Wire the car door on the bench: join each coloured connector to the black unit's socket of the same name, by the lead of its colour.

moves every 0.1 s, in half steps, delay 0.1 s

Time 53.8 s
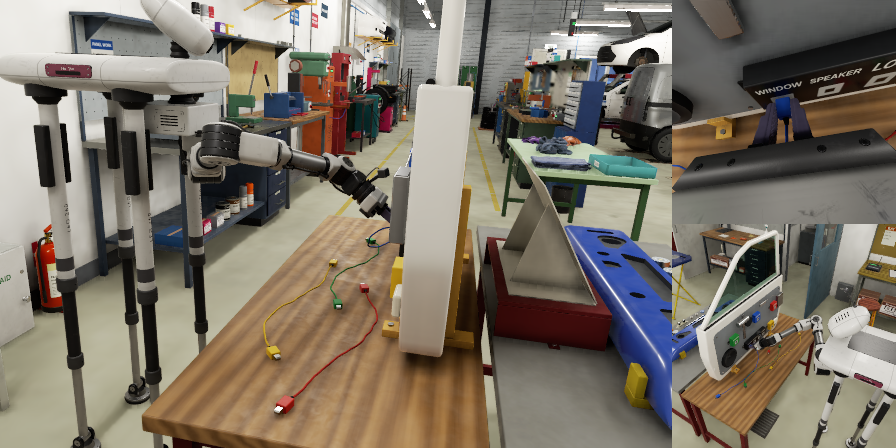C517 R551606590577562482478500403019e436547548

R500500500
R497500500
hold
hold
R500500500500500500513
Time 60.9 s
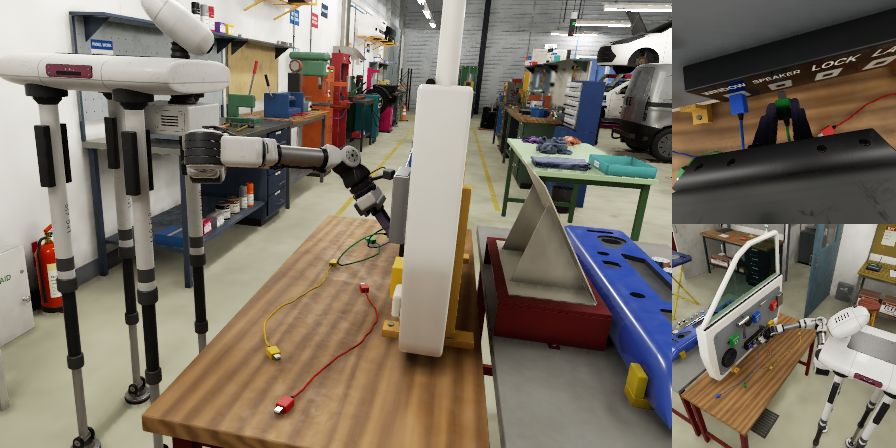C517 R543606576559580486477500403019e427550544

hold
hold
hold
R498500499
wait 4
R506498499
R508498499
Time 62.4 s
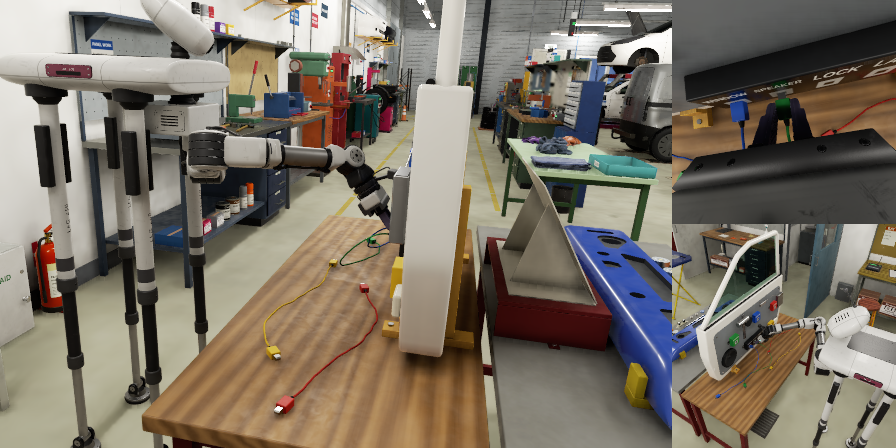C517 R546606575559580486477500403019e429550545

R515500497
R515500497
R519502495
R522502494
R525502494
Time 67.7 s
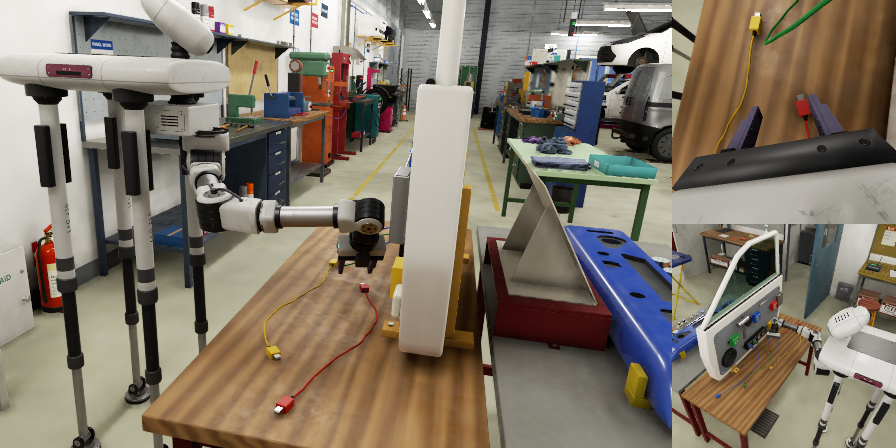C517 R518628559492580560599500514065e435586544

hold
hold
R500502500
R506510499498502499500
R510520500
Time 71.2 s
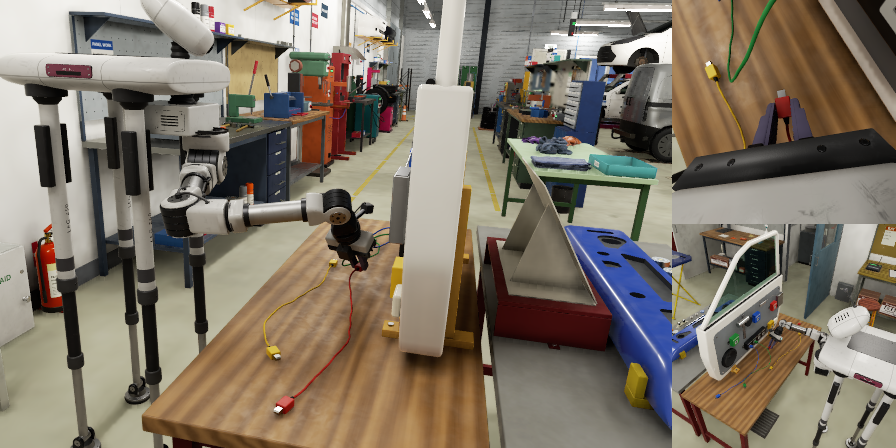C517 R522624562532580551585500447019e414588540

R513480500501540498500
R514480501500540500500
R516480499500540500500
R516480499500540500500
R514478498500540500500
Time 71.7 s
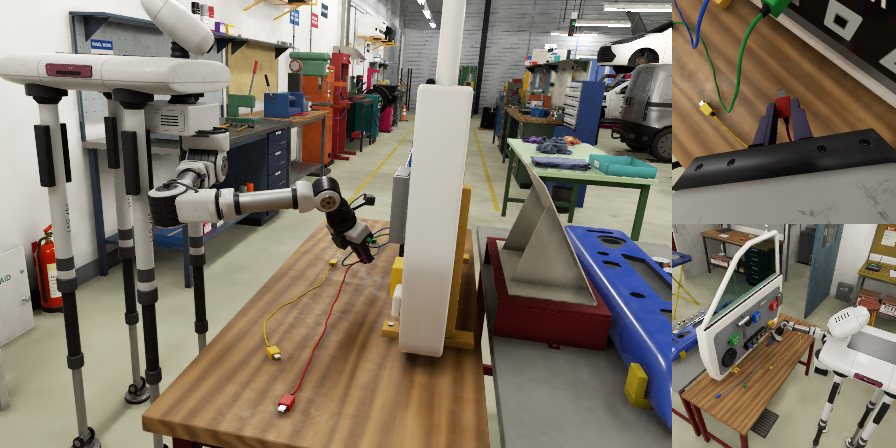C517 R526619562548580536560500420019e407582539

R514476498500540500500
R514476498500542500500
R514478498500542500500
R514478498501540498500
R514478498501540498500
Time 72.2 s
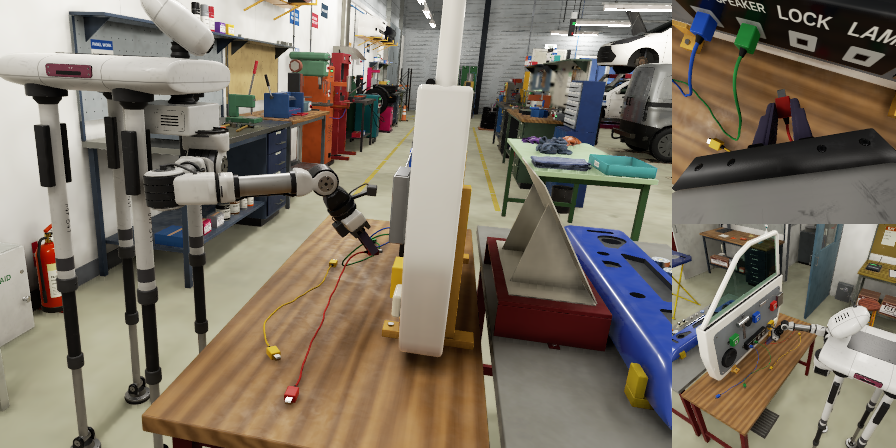C517 R529613562558580516527500404019e405572539

R513478500500540500500
R511478499500540500500
R512478497500542500500
R515482497500540500500
R516488495498532499500
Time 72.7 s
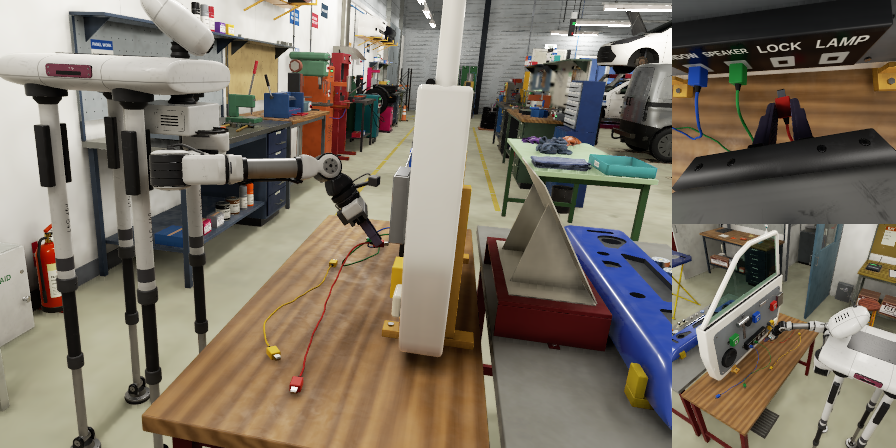C517 R533607561561579495491500400019e409561540

R519494495498524499500
R525498494
R530500493502504501500
R522500494
hold
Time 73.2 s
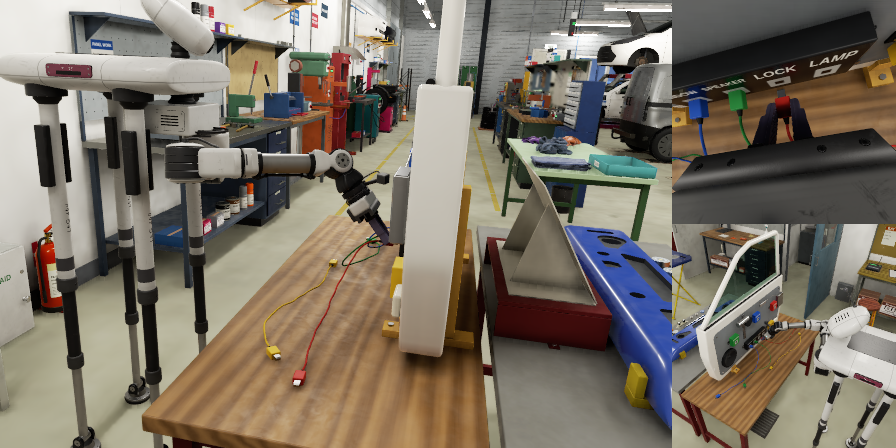C517 R539606560559580486477500403019e417557541

hold
hold
hold
R501500498
R504500498
R507502498500502500500
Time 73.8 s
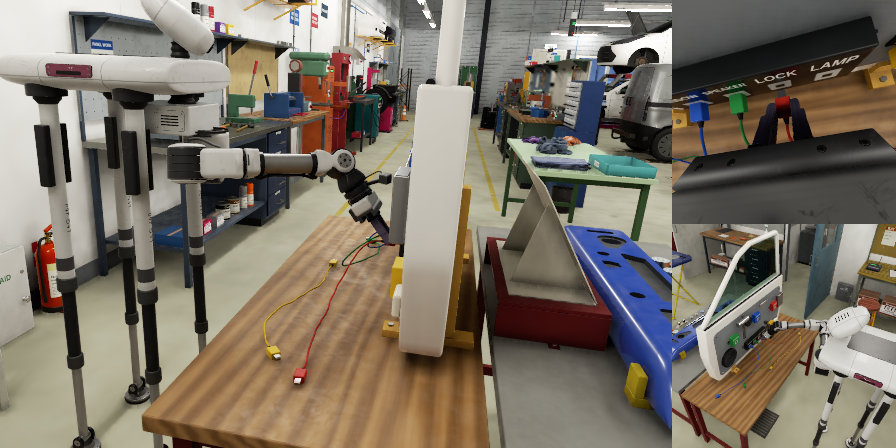C517 R540606560559579486478500403019e418557541

R510502497
R511500496
R511500499
R511500499
R514502495
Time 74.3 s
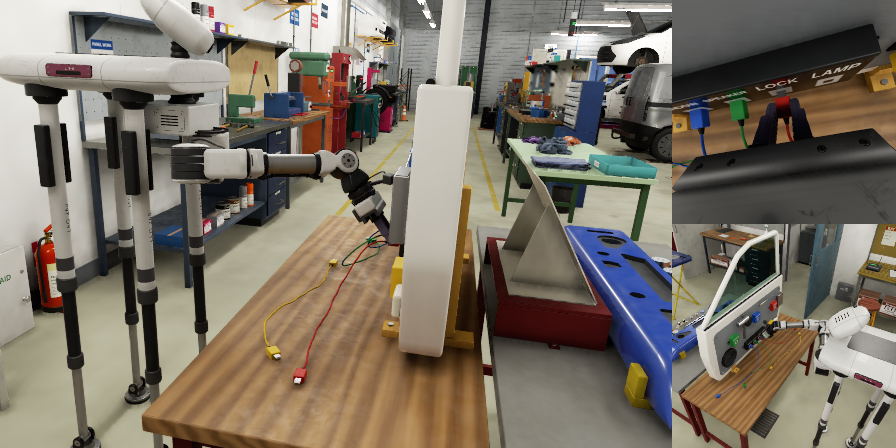C517 R542606559559580486477500403019e420557541

R516502495
R516502495
R519502495
R522502494
R526502492
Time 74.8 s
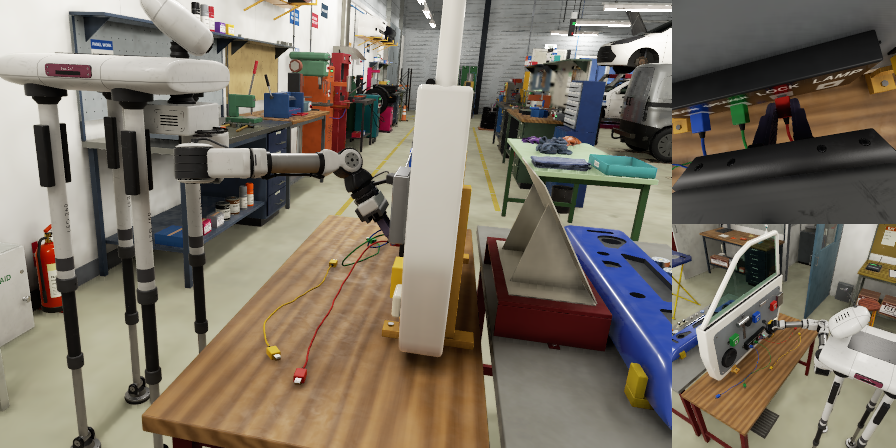C517 R543606559558581486477500403019e422557542

R525502494
hold
hold
R519502495
R514502495
R510502497
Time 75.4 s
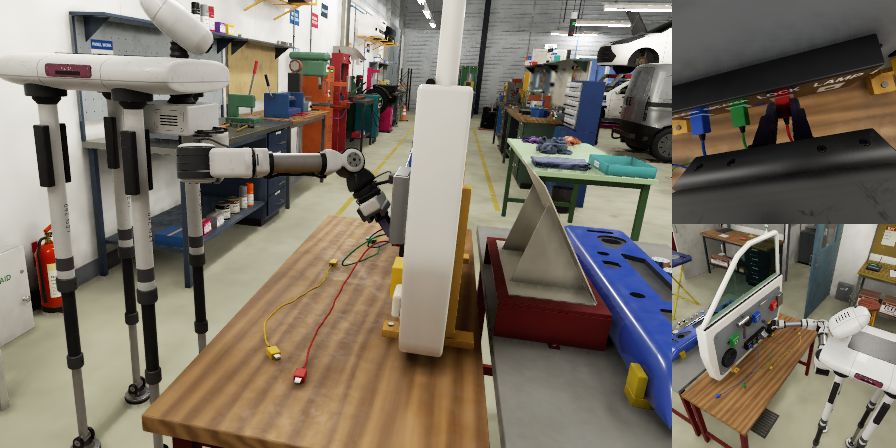C517 R544606559557581486477500403019e423557542

R506502499
R500502500
hold
hold
R500502500498500499513
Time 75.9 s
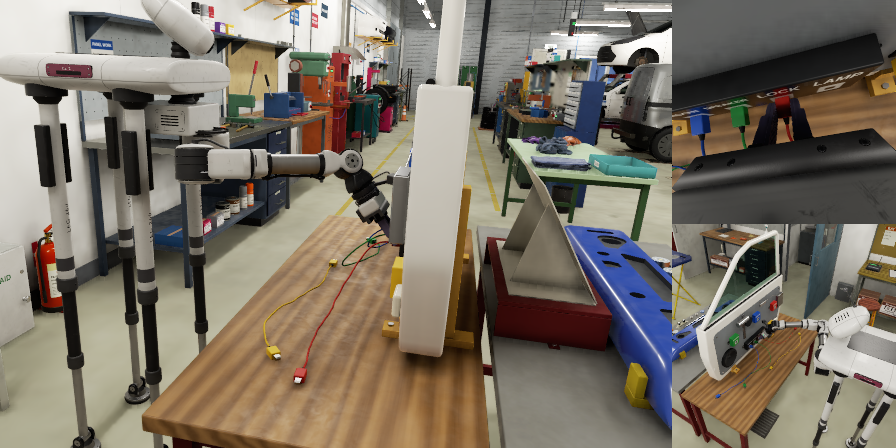C517 R544606559559580486477500403019e422558541

hold
hold
hold
R499498502
R493486502
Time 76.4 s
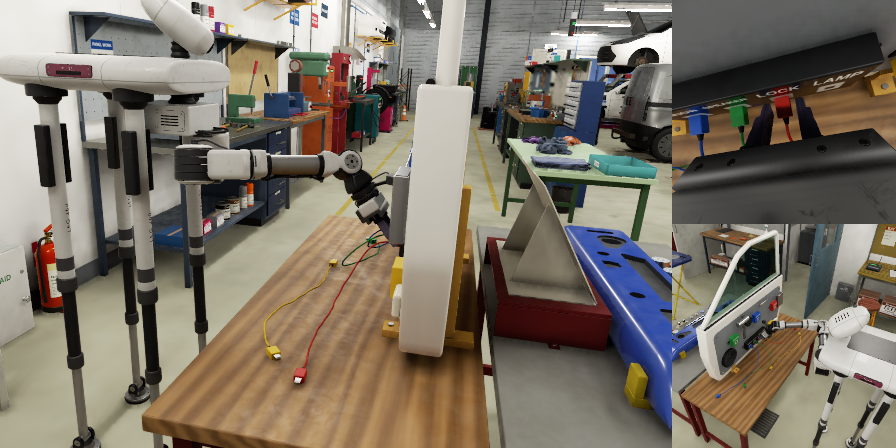C517 R544606559559579486477500403032e422558541

R484470505
R477466507500494500500
R478470509500488500500
R478482516500478500500
R472492524502468501500
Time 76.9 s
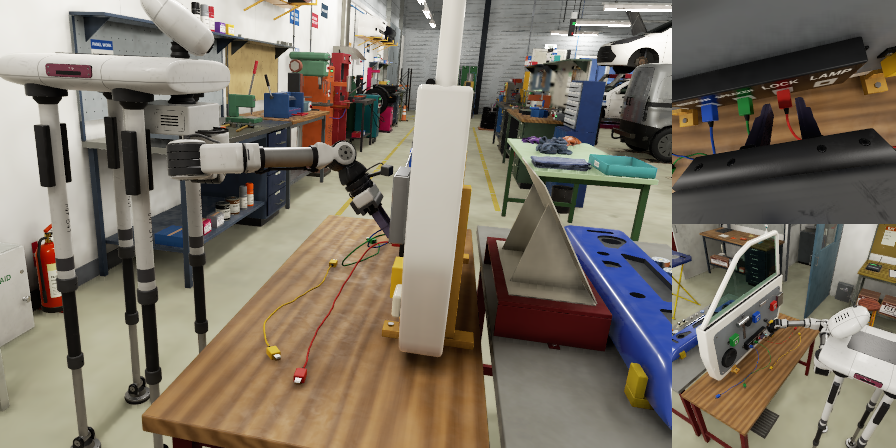C517 R540600560560579488481500402032e417555541

R468502531502462501500
R468510536500460500500
R466516537500460500500
R467518540502462501500
R467520540502462501500
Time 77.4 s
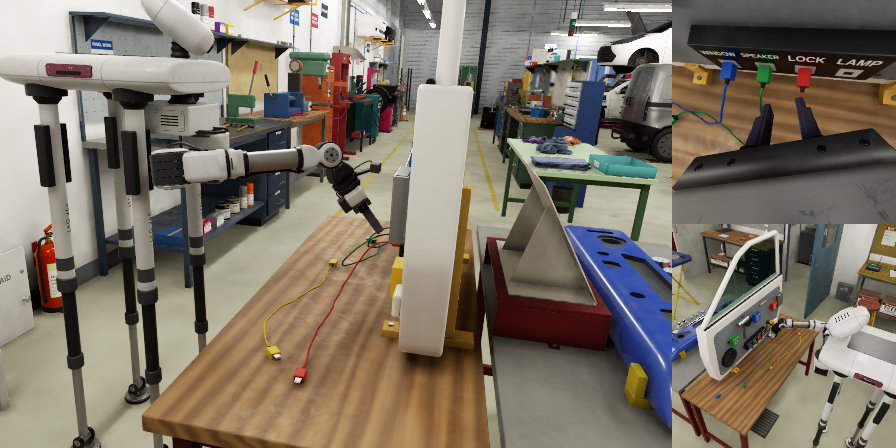C517 R531601569560579510517500401032e407563539

R466522542500460500500
R467524540500460500500
R467524540500462500500
R467526540502462501500
R467526540502460501500
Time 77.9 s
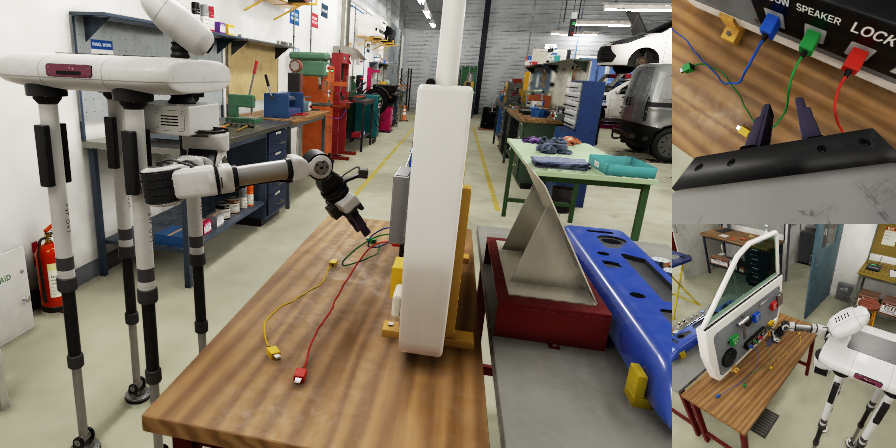C517 R522606578554579528546499411032e403571539

R467528540500460500500
R467528540500462500500
R468528541499462502500
R468528541499460502500
R470528540500460500500
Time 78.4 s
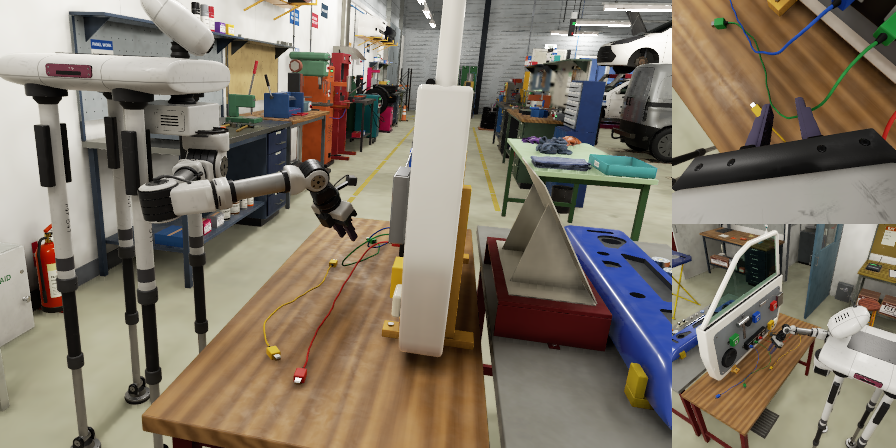C517 R513613589541580545574500433032e402580539

R469530537502462501500
R472532536502462501500
R476536535500462500500
R481536528500466500500
R487536523499472502500
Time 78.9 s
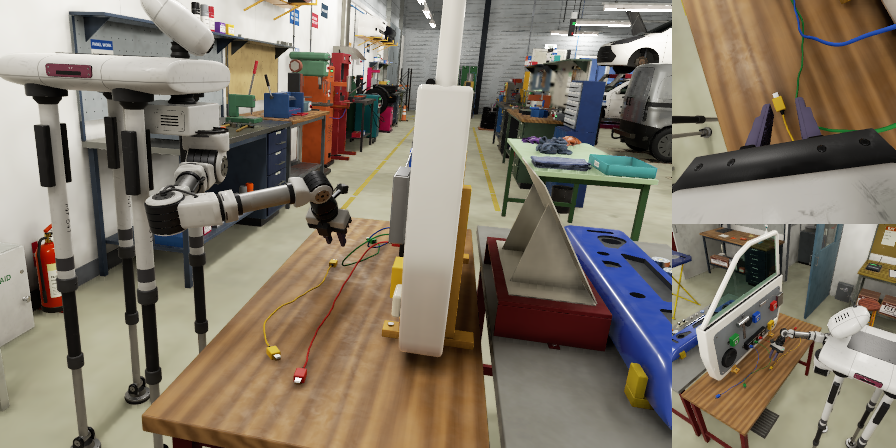C517 R506622598523579556593500463032e406587540

R493534515499482502500
R500530510500490500500
R502522504
hold
hold
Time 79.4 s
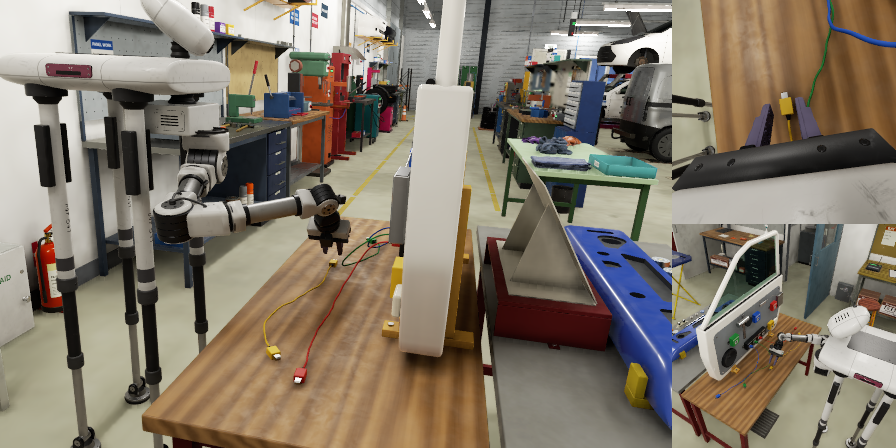C517 R504630602514580559597500477032e409592541

hold
R501518506500502500500
R503536510
R503542510
R502534507
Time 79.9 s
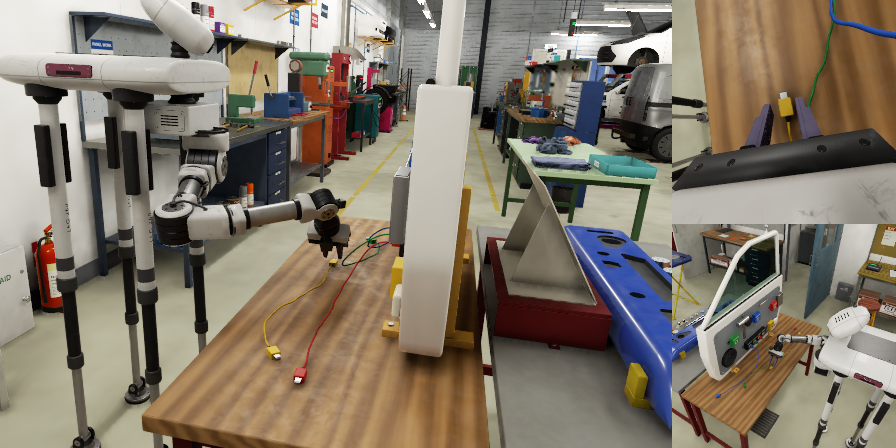C517 R504634603514580559597500476032e409594541

R500520503
R500508500
R500502500
R500500500500500500468
hold
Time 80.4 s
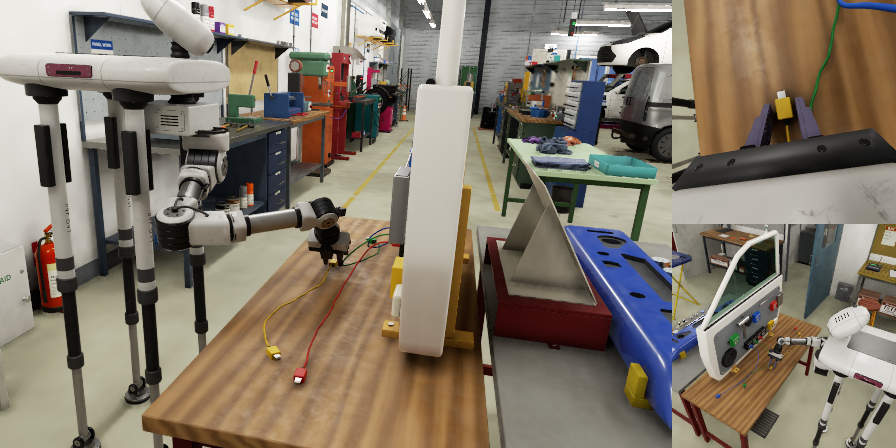C517 R505639604515580559597500476032e409596541

hold
hold
hold
hold
R500498500
R500484500500502500500
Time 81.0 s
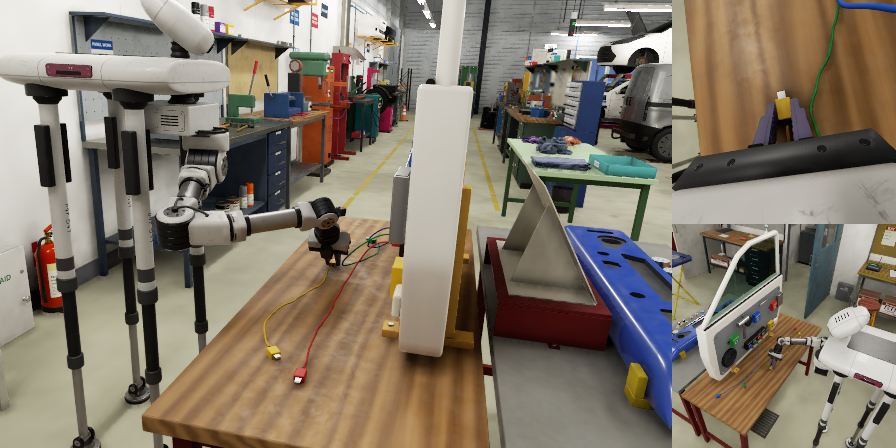C517 R505638604515580559597500476019e409596541

R500470500500504500500
R499462494500512500500
R503462487500520500500
R504462475500528500500
R505462464500534500500
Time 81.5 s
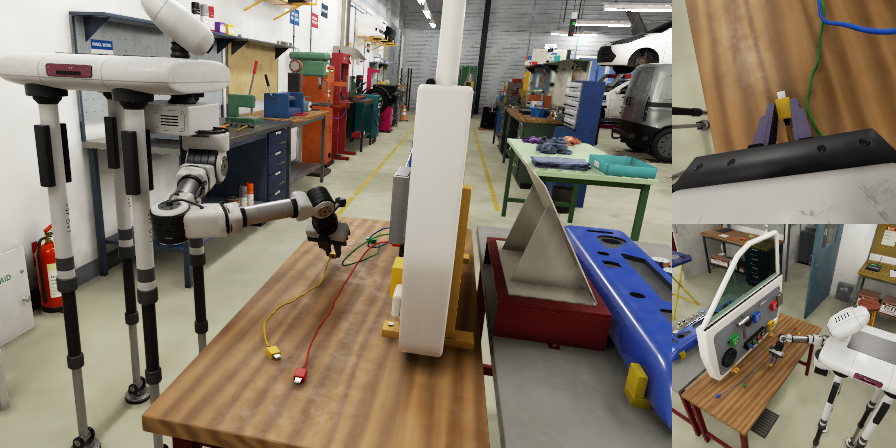C517 R505630602521580557594500466019e407592541

R507464455500538500500
R511466450500540500500
R515468448500540500500
R516472447500538500500
R517474445500538500500
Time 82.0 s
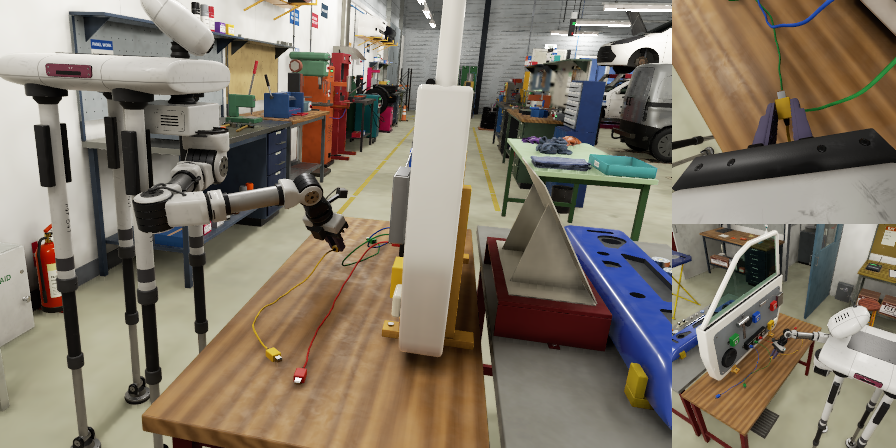C517 R508621590539580547577500436019e398586540

R518474443500538497500
R518476443498538499500
R519478442500538500500
R522478441500538500500
R524478443500538500500
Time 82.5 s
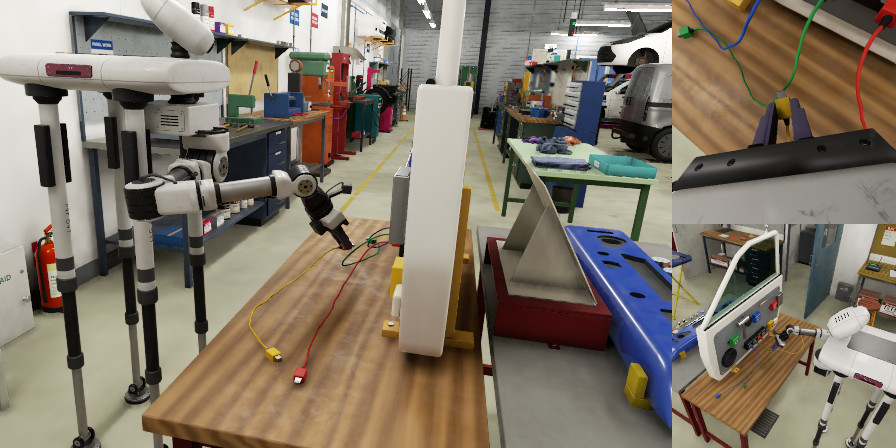C517 R514614573553579529548500412019e393578540

R524478443500538500500
R525480441498538499500
R525482441498540499500
R527482442500540500500
R528482444500538500500
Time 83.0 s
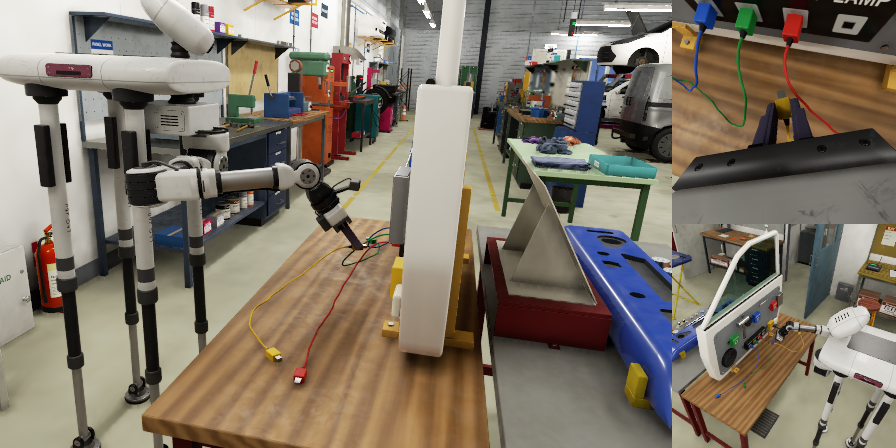C517 R520610560560579511518500402019e395571540

R530484445498538499500
R535486448498538499500
R535488454500536500500
R534492466500530500500
R533496477498522499500
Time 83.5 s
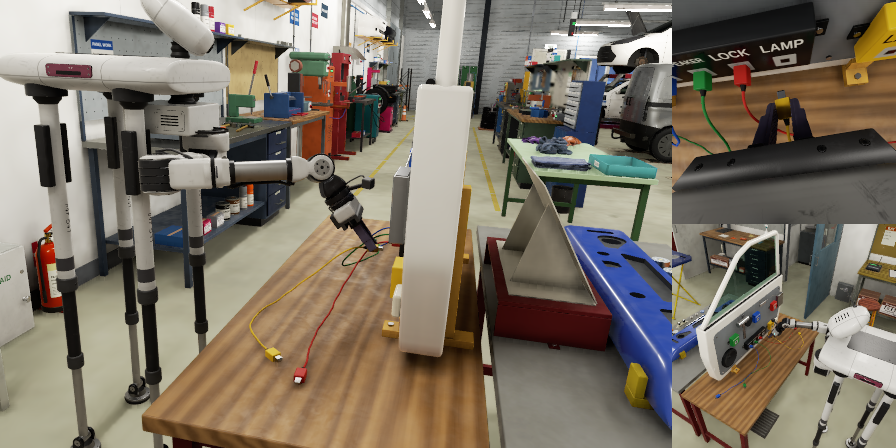C517 R529606547560580491485500401019e402564540

R534498486
R533500490500504500500
R521500496
hold
hold
